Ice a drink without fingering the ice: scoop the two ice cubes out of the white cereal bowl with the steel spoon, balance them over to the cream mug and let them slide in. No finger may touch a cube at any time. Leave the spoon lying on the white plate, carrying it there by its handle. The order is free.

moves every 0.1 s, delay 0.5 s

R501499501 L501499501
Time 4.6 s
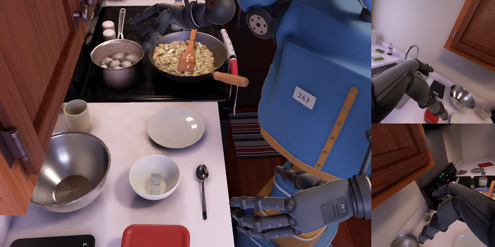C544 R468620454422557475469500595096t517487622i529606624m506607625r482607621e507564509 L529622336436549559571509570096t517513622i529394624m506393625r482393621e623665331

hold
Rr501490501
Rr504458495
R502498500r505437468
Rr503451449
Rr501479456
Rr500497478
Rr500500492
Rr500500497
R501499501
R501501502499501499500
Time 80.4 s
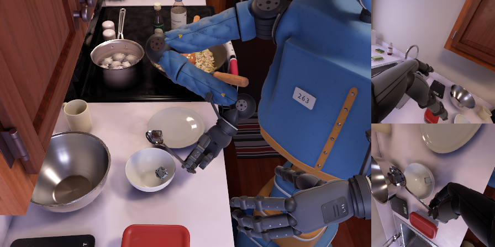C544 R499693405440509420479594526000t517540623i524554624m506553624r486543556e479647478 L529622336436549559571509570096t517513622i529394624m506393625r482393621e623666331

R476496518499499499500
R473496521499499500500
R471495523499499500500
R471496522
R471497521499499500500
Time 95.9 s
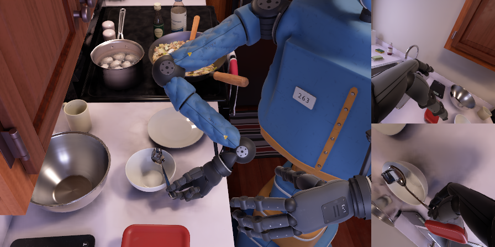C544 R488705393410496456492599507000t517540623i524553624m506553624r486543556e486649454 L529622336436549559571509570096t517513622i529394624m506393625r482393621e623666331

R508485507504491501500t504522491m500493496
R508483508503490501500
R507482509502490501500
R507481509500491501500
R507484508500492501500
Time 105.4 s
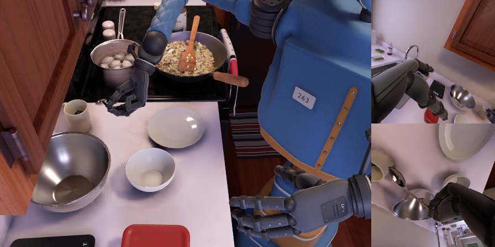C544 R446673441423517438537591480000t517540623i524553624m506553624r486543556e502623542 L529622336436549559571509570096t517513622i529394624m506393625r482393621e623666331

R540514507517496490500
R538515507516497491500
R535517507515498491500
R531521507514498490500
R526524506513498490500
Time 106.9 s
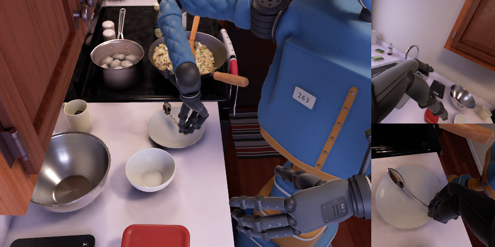C544 R496709453461587469573549547000t517540623i524553624m506553624r486543556e486629522 L529622336436549559571509570096t517513622i529394624m506393625r482393621e623666331

hold
hold
hold
hold
hold
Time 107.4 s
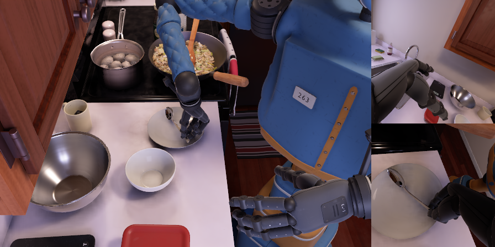C544 R497715453463588471574547548000t517540623i524553624m506553624r486543556e485631519 L529622336436549559571509570096t517513622i529394624m506393625r482393621e623665331

R501499501
hold
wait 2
R501498500t501512496i499492497m500497499
Rt501500500i500499500m500499500
R501497500t500499500i500501500m500501500
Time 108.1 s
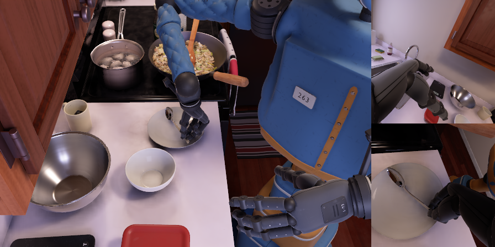C544 R497715453463588471574547548000t517540623i524553624m506553624r486543556e485631519 L529622336436549559571509570096t517513622i529394624m506393625r482393621e623665331

Rt500499500i500501500m500502500
Rt500499499i500502499m500502499
Rt500498499i500502499m500503499
Rt500492500i501508500m500508500r500499504
R501498501t500497500i500504500m500504500r500499505
R502497501t500495501i501506501m500506501r500498506
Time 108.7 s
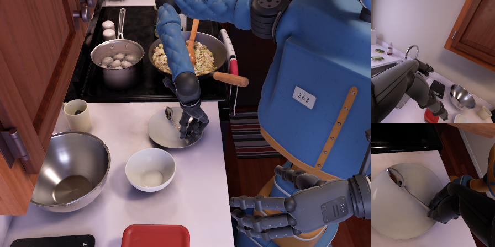C544 R497715453463588471574547548000t517538624i524554625m506554625r486543556e485631519 L529622336436549559571509570096t517513622i529394624m506393625r482393621e623665331

R503495501t500497500r500499505
R504493502r500499505
R504490503m500501500
R505487503r500500502
R506484502t500498500i500502500m500502500
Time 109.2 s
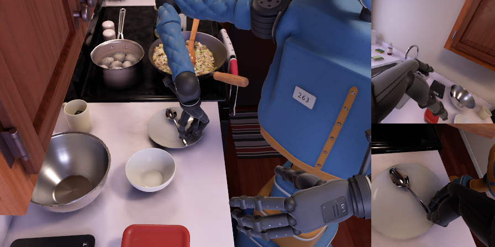C544 R497715454463588471574547548012t517532623i525561624m506561624r487542559e485631520 L529622336436549559571509570096t517513622i529394624m506393625r482393621e623665331

R505480499t500492500i501508500m500508500
R503475496t500489500i501510500m500511500
R501469491
R500465487
R499466486
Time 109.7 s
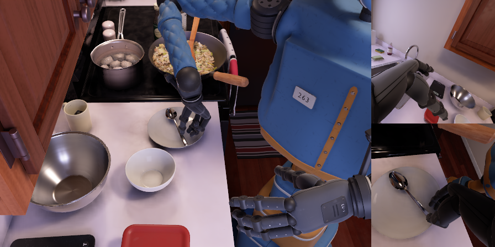C544 R499711455463588471574547548018t517530623i525564625m506564625r487540566e486629522 L529622336436549559571509570096t517513622i529394624m506393625r482393621e623665331

R499471488
R500479492
R500486495
R501493498
hold
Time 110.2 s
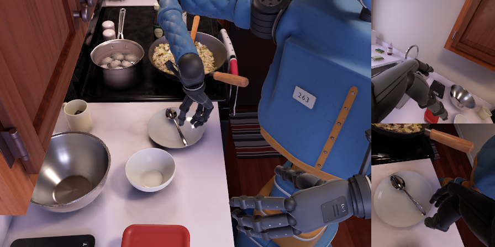C544 R499696451463588471574547548040t517519623i526575625m506575625r487540566e486626521 L529622336436549559571509570096t517513622i529394624m506393625r482393621e623665331

R501499500
hold
hold
hold
hold
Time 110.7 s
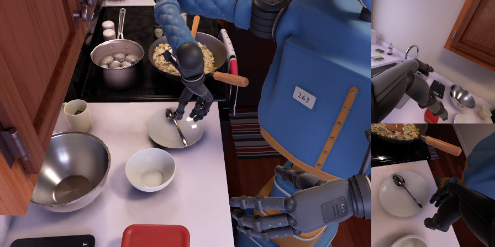C544 R499686447463588471574546548040t517518623i526575625m506575625r487540566e484624518 L529622336436549559571509570096t517513622i529394624m506393625r482393621e623665331

hold
hold
hold
hold
hold
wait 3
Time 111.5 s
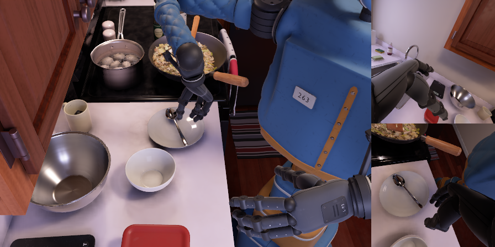C544 R499686447463588471574547548040t517518623i526575625m506575625r487540566e484624518 L529622336436549559571509570096t517513622i529394624m506393625r482393621e623665331

hold
hold
hold
hold
hold
hold
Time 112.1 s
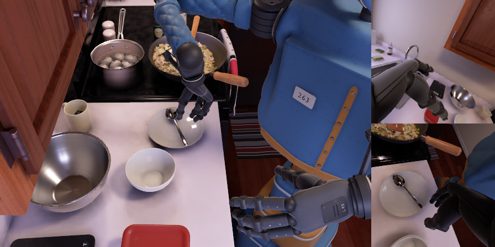C544 R499686447463588471574547548040t517518623i526575625m506575625r487540566e484624518 L529622336436549559571509570096t517513622i529394624m506393625r482393621e623665331

hold
hold
hold
hold
hold
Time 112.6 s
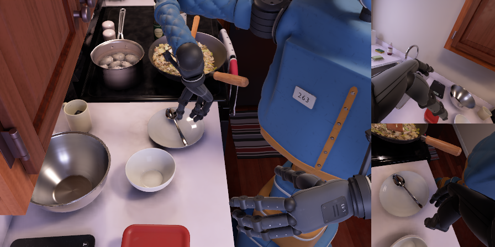C544 R499686447463588471574547548040t517518623i526575625m506575625r487540566e484624518 L529622336436549559571509570096t517513622i529394624m506393625r482393621e623665331

done
